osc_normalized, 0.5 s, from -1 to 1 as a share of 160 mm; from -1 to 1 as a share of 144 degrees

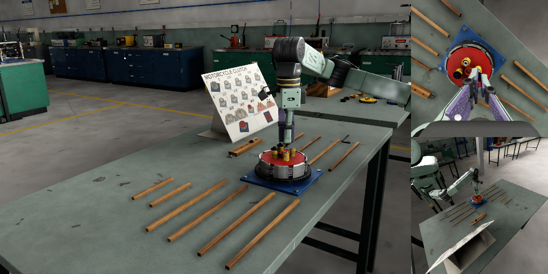R 436 514 141, -1 0 -100, -79 61 0, 4. Base. Camera -206 1265 468, 77 -55 -31, -59 -80 -4

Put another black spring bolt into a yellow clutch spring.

[0.009, -0.002, -0.094, 0.001, -0.002, 0.003, 1.00, 0.000, 0.000, 0.000]
